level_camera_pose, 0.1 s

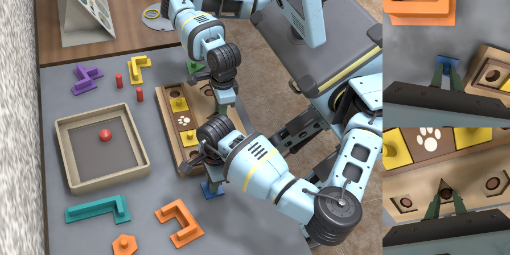R 88 979 920, 0 100 -1, -23 1 97, 30. L 58 995 676, 0 100 0, -32 0 95, 17. Base. Camera 1022, 0 75 66, 100 0 0
R522745480500600499477501597030 L514749419500600500468500595017 B500500500

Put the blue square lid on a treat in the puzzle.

R522744480500600499476501597030 L514748419500600500468500595011
